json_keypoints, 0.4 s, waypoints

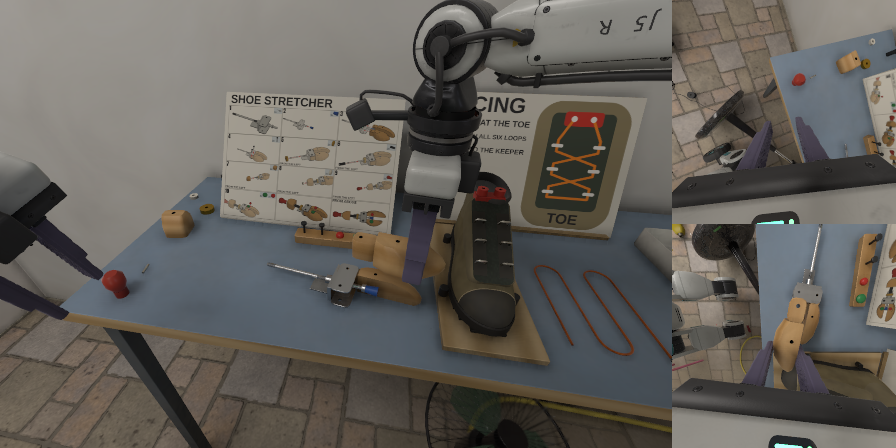R 470 -78 143, 0 -1 -100, 97 -24 0, 39. L 387 352 144, 32 10 -94, 92 -26 29, 44. Base. Head 4 36. Camera 157 7 426, 81 6 -58, 8 -100 0
{"right": {"points": [470.2, -77.0, 263.5, 441.4, -70.7, 143.5, 498.8, -84.7, 143.5]}, "left": {"points": [348.8, 339.2, 257.3, 416.8, 343.4, 153.5, 358.0, 360.0, 135.3]}, "base": [0.0, 0.0, 0.000], "head": [0.076, 0.620]}

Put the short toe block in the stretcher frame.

{"right": {"points": [459.7, -45.3, 184.3, 435.2, -38.8, 64.4, 483.3, -51.3, 64.2]}, "left": {"points": [348.9, 339.2, 257.3, 416.8, 343.4, 153.5, 358.1, 360.1, 135.3]}, "base": [-0.1, 0.0, 0.000]}
